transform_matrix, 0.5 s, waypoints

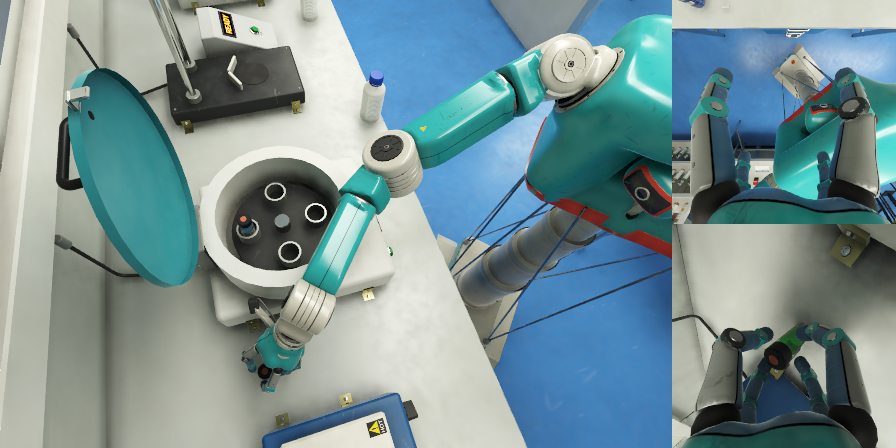R 679 -487 61, 51 -15 -85, -36 85 -37, 38, tips 0 -25 124, 27 0 123, 0 26 123, -26 0 123. L 290 -30 521, 0 0 -100, 0 -100 0, 126, tips 0 73 123, 73 0 123, 0 -73 123, -73 0 123. Camera 666 -378 791, -40 -18 -90, -49 87 4
right matrix: -0.779 -0.361 0.512 0.679 -0.497 0.854 -0.153 -0.487 -0.382 -0.374 -0.845 0.061; gripper: 0.038; thumb: 0.000 -0.025 0.124; index: 0.027 0.000 0.123; middle: 0.000 0.026 0.123; ring: -0.026 0.000 0.123
left matrix: 1.000 0.001 -0.001 0.290 0.001 -1.000 -0.001 -0.030 -0.001 0.001 -1.000 0.521; gripper: 0.126; thumb: 0.000 0.073 0.123; index: 0.073 0.000 0.123; middle: 0.000 -0.073 0.123; ring: -0.073 0.000 0.123

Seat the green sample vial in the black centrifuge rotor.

right matrix: -0.779 -0.361 0.512 0.679 -0.496 0.854 -0.153 -0.488 -0.382 -0.374 -0.845 0.061; gripper: 0.025; thumb: 0.000 -0.019 0.124; index: 0.017 0.000 0.123; middle: 0.000 0.022 0.123; ring: -0.022 0.000 0.123
left matrix: 1.000 0.001 0.000 0.290 0.001 -1.000 -0.001 -0.030 0.000 0.001 -1.000 0.521
